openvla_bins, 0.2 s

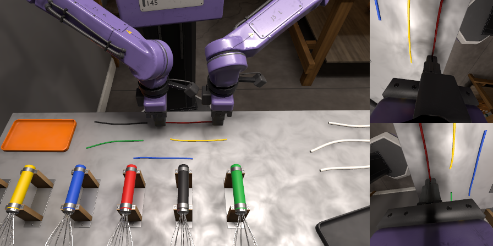R -67 -6 702, 2 59 80, 3 80 -59, 2. L 89 -9 699, 3 59 80, 3 -81 59, 2. Camera 579, -3 -59 -80

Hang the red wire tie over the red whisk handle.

122 119 100 123 128 128 0 121 118 99 123 127 127 0
